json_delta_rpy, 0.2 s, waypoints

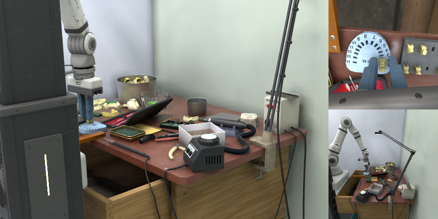R 233 -313 45, 0 0 -100, 97 25 0, 18. Base. Camera -1098 339 469, 78 -56 -27, -58 -81 -2

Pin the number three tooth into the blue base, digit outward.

{"arm": {"position": {"x": 16.7, "y": 4.5, "z": 17.5}, "rotation": {"roll": 0.1, "pitch": 0.0, "yaw": 10.4}, "grip": 0.19}}
